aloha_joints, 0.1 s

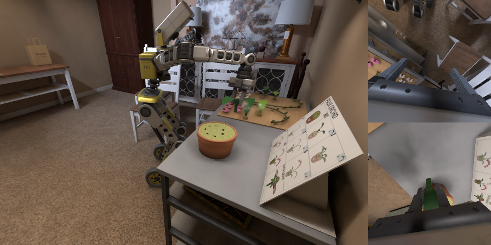R joints 120 57 -128 74 -83 94 -42, 460 -480 931, -16 -23 -96, 79 -61 2, 30. L joints 126 74 -90 130 -66 106 -121, 302 278 1046, 14 0 -99, 0 100 0, 110. Torso joints 331. Base. Camera 224 -1297 1244, -3 89 -46, 100 3 0
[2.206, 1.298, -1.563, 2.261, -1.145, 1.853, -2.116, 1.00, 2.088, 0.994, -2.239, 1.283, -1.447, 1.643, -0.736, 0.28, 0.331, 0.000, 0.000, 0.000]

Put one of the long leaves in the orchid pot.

[2.204, 1.300, -1.564, 2.260, -1.147, 1.851, -2.120, 1.00, 2.084, 0.984, -2.237, 1.276, -1.444, 1.645, -0.734, 0.00, 0.331, -0.018, 0.000, -0.052]
